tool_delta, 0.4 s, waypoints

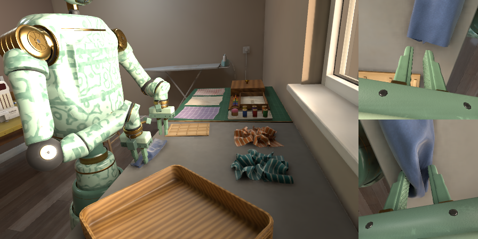R -186 435 812, 5 99 14, 95 0 -30, 29. L -108 404 1009, -3 100 -8, -96 0 29, 17. Base. Camera 454, -3 33 95, 100 8 0

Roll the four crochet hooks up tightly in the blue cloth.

R500500499500500500503 B500500500
